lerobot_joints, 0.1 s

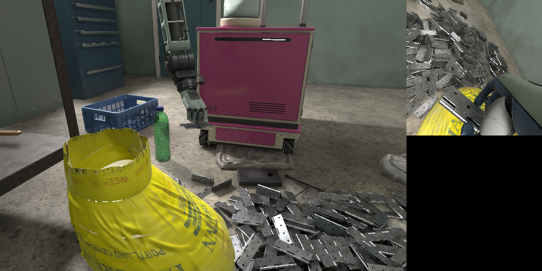R joints 25 75 16 100 -60 -19 -11, 863 -106 316, 2 -5 -100, 68 74 -3, 18, tips 14 17 91, 14 60 92, 5 37 53, -8 36 48, -18 35 43. Camera 1603 122 599, -89 -25 -38, -27 96 0
{"j1.pos": 25.4, "j2.pos": 75.2, "j3.pos": 16.4, "j4.pos": 100.1, "j5.pos": -59.9, "j6.pos": -19.0, "j7.pos": -11.1, "grip.pos": 23, "thumb_x.pos": 14.3, "thumb_y.pos": 17.5, "thumb_z.pos": 91.0, "index_x.pos": 13.8, "index_y.pos": 59.7, "index_z.pos": 92.2, "middle_x.pos": 5.2, "middle_y.pos": 37.4, "middle_z.pos": 53.2, "ring_x.pos": -8.0, "ring_y.pos": 35.8, "ring_z.pos": 47.7, "little_x.pos": -18.3, "little_y.pos": 34.8, "little_z.pos": 43.3}

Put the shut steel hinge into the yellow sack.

{"j1.pos": 27.2, "j2.pos": 72.8, "j3.pos": 17.9, "j4.pos": 98.2, "j5.pos": -58.5, "j6.pos": -16.0, "j7.pos": -7.5, "grip.pos": 5, "thumb_x.pos": 14.2, "thumb_y.pos": 25.4, "thumb_z.pos": 88.7, "index_x.pos": 14.8, "index_y.pos": 51.0, "index_z.pos": 89.0, "middle_x.pos": 5.1, "middle_y.pos": 37.1, "middle_z.pos": 53.6, "ring_x.pos": -8.1, "ring_y.pos": 35.8, "ring_z.pos": 48.1, "little_x.pos": -18.1, "little_y.pos": 34.8, "little_z.pos": 43.2}
